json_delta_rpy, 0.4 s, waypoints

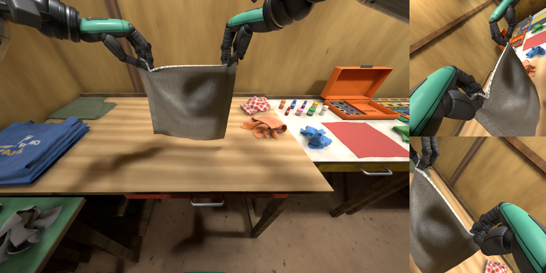R 574 -66 1164, 30 18 -94, 80 49 34, 0, tips 14 50 120, 23 54 126, 4 57 126, -12 49 122, -28 51 109. L 570 163 1158, 28 -38 -88, -51 72 -47, 0, tips 16 -48 120, 22 -59 125, 4 -58 124, -12 -54 121, -27 -56 109. Base. Head 0 32. Camera 165 0 1261, 75 0 -66, 0 -100 0

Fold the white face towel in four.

{"right": {"position": {"x": -0.1, "y": -0.1, "z": 0.2}, "thumb": {"thumb_x": 5.3, "thumb_y": 21.0, "thumb_z": -12.6}, "index": {"index_x": -3.6, "index_y": -18.2, "index_z": -8.6}, "middle": {"middle_x": 0.6, "middle_y": -10.7, "middle_z": -5.3}, "ring": {"ring_x": 0.0, "ring_y": -0.1, "ring_z": 0.0}, "little": {"little_x": 0.1, "little_y": 0.6, "little_z": 0.0}}, "left": {"position": {"x": -0.1, "y": 0.1, "z": 0.1}, "thumb": {"thumb_x": 3.7, "thumb_y": -20.8, "thumb_z": -12.0}, "index": {"index_x": -2.3, "index_y": 18.5, "index_z": -8.0}, "middle": {"middle_x": 0.3, "middle_y": 6.8, "middle_z": -3.2}, "ring": {"ring_x": 0.0, "ring_y": 0.1, "ring_z": 0.0}, "little": {"little_x": 0.0, "little_y": 0.1, "little_z": 0.0}}, "base": {"forward": 0.1, "left": 0.1, "turn_left": 0.0}, "head": {"pan": -0.1, "tilt": 0.1}}
